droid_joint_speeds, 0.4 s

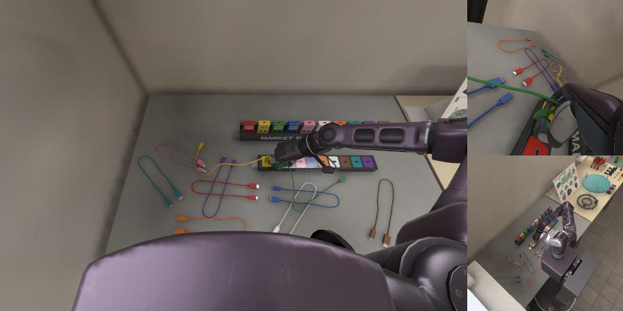R joints 80 58 -125 106 122 -24 -77, 373 -158 849, 4 5 -100, 0 100 5, 6, tips 15 25 90, 15 50 92, 6 38 53, -8 36 47, -19 35 43. Torso joints 730. Base. Head 0 63. Camera 114 -3 1431, 45 0 -89, 0 -100 0

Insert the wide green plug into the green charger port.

[-0.03, -0.11, 0.21, -0.28, 0.21, -0.30, -0.08, 1.00, 0.004, 0.028, -0.018, 0.005, -0.027, -0.022, 0.000, 0.000, 0.000, 0.000, 0.000, 0.000, 0.000, 0.000, 0.000, 0.000, 0.000, 0.000, 0.000, 0.00, 0.00]
